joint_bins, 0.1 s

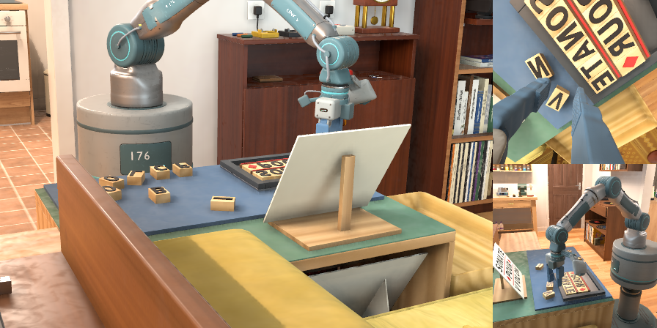R joints -33 51 75 0 56 -9, 590 360 79, -2 -1 -100, -67 75 0, 42. Torso joints 65. Base. Camera 2029 -358 515, -91 32 -28, 33 94 2

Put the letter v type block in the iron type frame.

128 135 116 129 133 139 118 128 128 128 128
